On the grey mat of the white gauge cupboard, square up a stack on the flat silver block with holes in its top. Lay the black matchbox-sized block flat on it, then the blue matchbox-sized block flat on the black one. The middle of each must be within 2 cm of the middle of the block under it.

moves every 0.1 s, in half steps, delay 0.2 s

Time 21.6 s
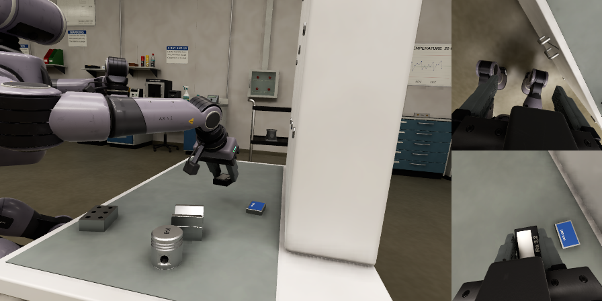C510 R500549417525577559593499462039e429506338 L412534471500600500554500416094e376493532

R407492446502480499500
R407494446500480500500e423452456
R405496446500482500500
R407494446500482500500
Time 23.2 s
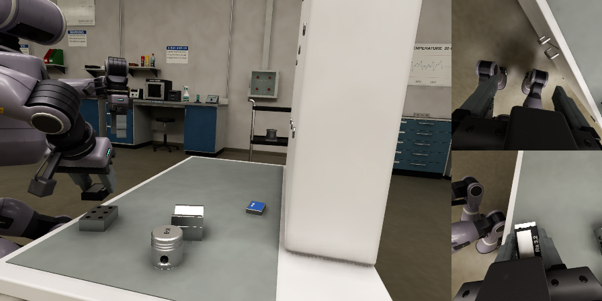C510 R439548381498576564600500504039e377483319 L411534471500600500554500416094e376493532

R496512509500502500500
R492524515501504502500
R492532515501504502500
R494536510
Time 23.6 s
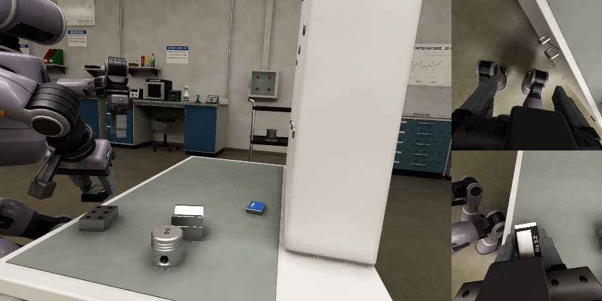C510 R438551383499576565600500502039e378483319 L411534471500600500554500416094e376493532

R496532505
R498526501
R502516499
R502512499500502500525
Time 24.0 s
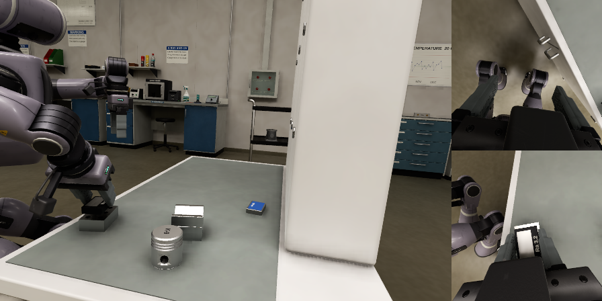C510 R437558385499576565600500501039e380484319 L411534471500600500554500416094e376493532

R500506500
hold
hold
hold
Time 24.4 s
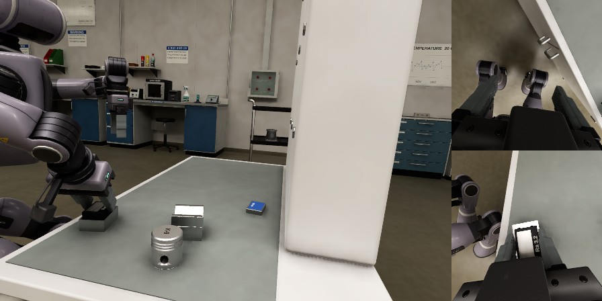C510 R437559384500576565600500500040e381484319 L411534471500600500554500416094e376493532

hold
hold
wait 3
R500478500
R503452501
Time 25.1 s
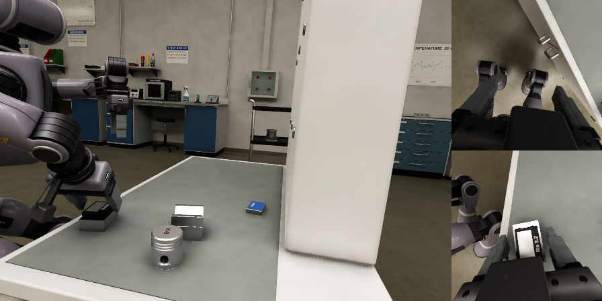C510 R437559384499576565600500500064e381484319 L411534471500600500554500416094e376493532

R510424502497504499500
R522408504497508499500
R539404509498508501500
R557412514496508502497
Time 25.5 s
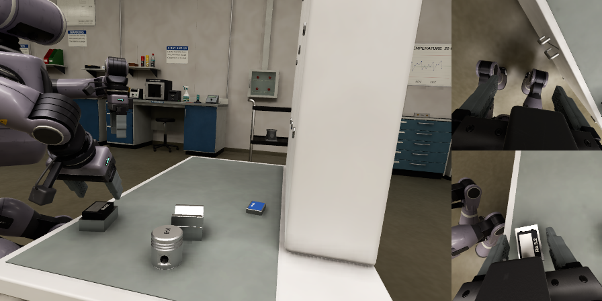C510 R439547385501577564600500498064e377482319 L411534471500600500554500416094e376493532

R574428518496510502500
R588440522498510501494
R599458526500510500500
R606474527499510498497
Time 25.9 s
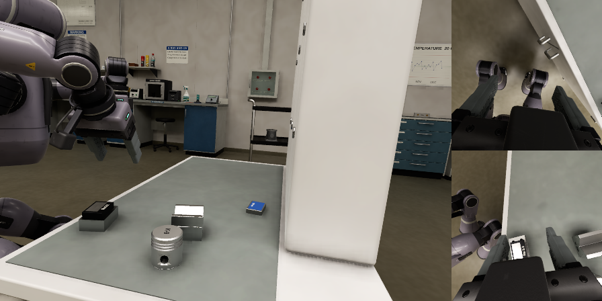C510 R452529388505579562600501491059e389482320 L411534471500600500554500416094e376493532

R609490527497510499500
R609500527497510499500
R608512526497510499500
R608520526497510499500
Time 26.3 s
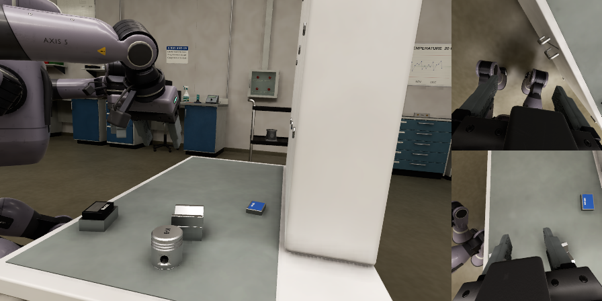C510 R475524394509579560599501485056e411491326 L411534471500600500554500416094e376493532

R607530524497510499500
R605538525496510497500
R600548525496510497500
R593556524497510499500
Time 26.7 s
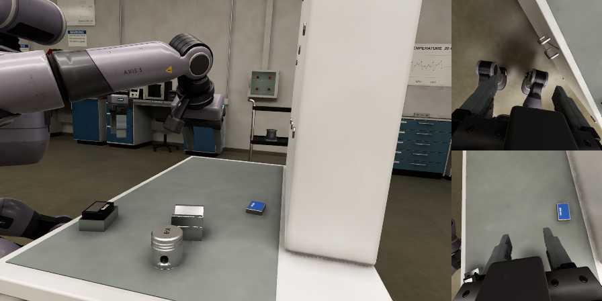C510 R497530400512580558597501478056e430507339 L411534471500600500554500416094e376493532

R585564521497508499500
R573564519496508497500
R554554513496506497500
R537540506496504497500
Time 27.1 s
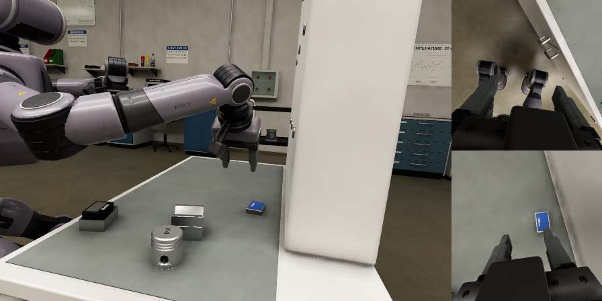C510 R516542405515581556596502472056e441514355 L411534471500600500554500416094e376493532

R519520502
R506508499499502498500
R500500500
hold
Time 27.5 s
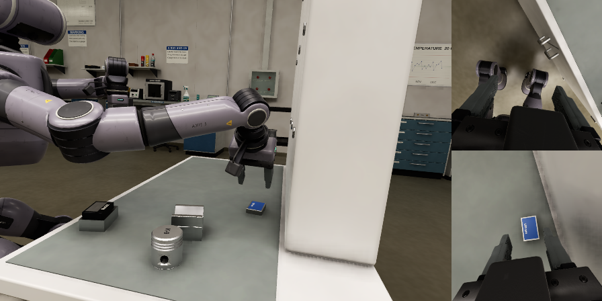C510 R522549406517582554595500469056e443515360 L411534471500600500554500416094e376493532

hold
R507520510
R513540520500502500500
R514556527
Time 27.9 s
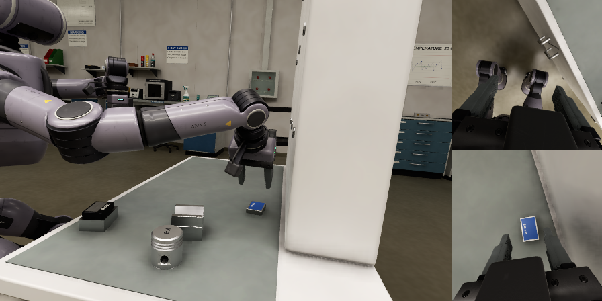C510 R522549406518582554595500469056e443516361 L411534471500600500554500416094e376493532

R514558527502502499500
R511552526
R508542520
R505528513
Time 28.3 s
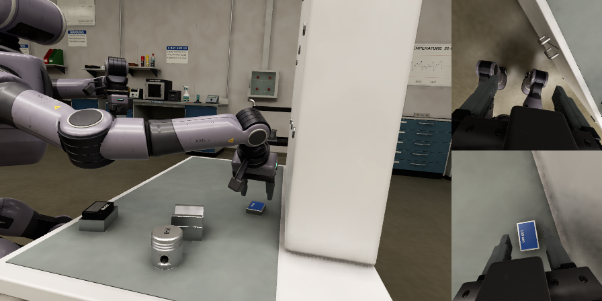C510 R525561412518582555595500468056e445520366 L411534471500600500554500416094e376493532

R505520509
hold
hold
hold
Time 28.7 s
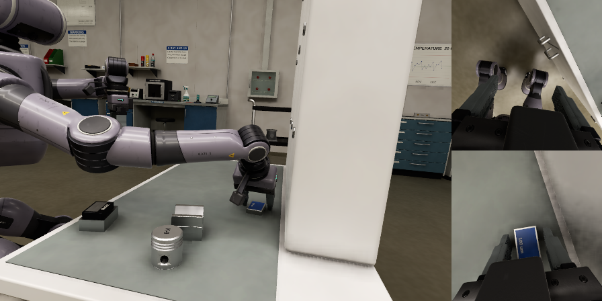C510 R526567415519582555595500468056e445522369 L411534471500600500554500416094e376493532

R500500500500500500460
R500500500500500500460
R500500500500500500460
R500500500500500500460
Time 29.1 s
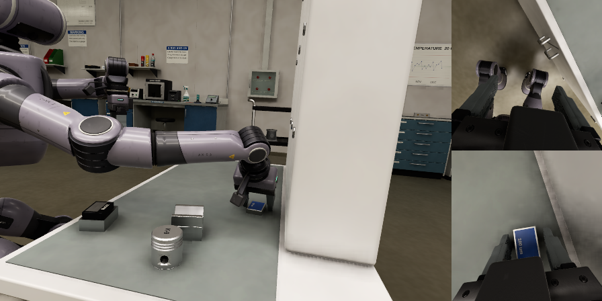C510 R526567415519582555595500468042e445522369 L411534471500600500554500416094e376493532

R498500501500500500490
R498500501500500500490
R500500500500500500490
hold
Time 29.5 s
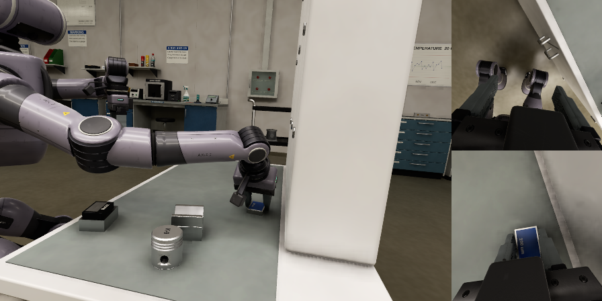C510 R526567415519582555595500468039e445522369 L411534471500600500554500416094e376493532

hold
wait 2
R497482499
R491464496
R469444489499496498500e485482449
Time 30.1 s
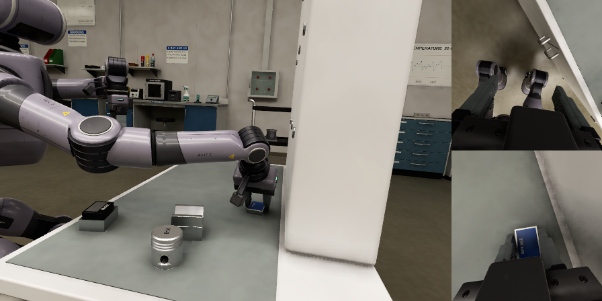C510 R525566415519582554595500468039e445522369 L412534471500600500554500416094e376493532

R444436479500492500500
R420442471500488500500
R404454466500488500500
R397468465501488502500
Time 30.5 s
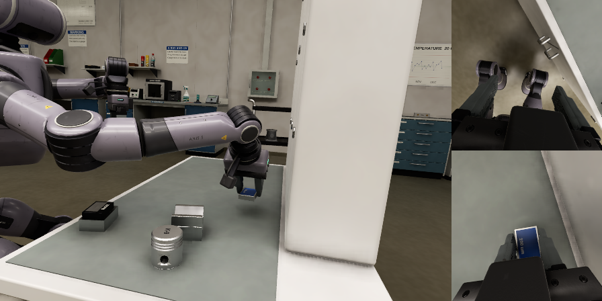C510 R515554411517582555596499472039e439518354 L412534471500600500554500416094e376493532

R395474466501488502500
R394478465499488503500
R392482465499486503500
R392486465501486502500e421386446
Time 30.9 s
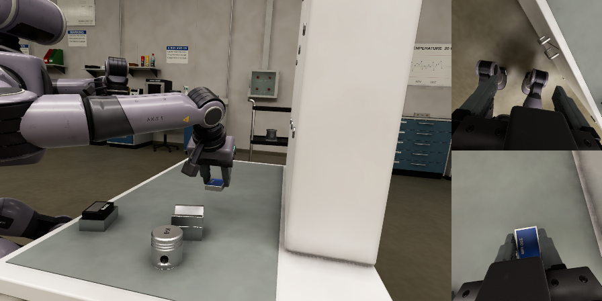C510 R493548403512582556598499480039e425506335 L411534471500600500554500416094e376493532

R391488464501488502500e417390462
R393490463500490500500e415404474
R393492463500488500500e415420483
R393494463500488500500
